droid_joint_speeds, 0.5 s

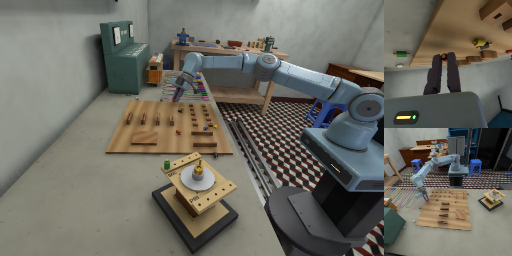R joints 38 79 62 35 -51 77 -81, 793 -212 41, 40 42 -82, -70 72 3, 10. Torso joints 439. Base. Camera 810 618 377, -11 -85 -51, -99 7 9

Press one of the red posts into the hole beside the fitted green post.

[-0.10, -0.37, -0.43, 0.70, 0.83, -0.71, 1.59, 1.00, 0.003, 0.000, 0.000, 0.000]
